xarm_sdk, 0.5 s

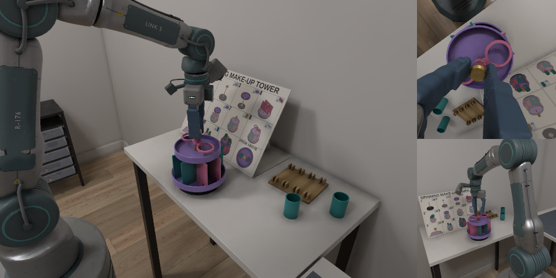R 498 23 977, -1 1 -100, 70 71 0, 27. Base. Camera 98 -617 1370, 49 72 -49, 82 -57 -2
arm.set_servo_cartesian([497.9, 22.7, 977.4, 179.9, -0.8, 135.3])
arm.set_gripper_position(259)
base.move(0.0, 0.0, 0.0)

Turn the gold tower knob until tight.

arm.set_servo_cartesian([501.9, 8.9, 977.2, 180.4, -0.4, 71.7])
arm.set_gripper_position(0)
base.move(0.1, 0.1, 0.0)
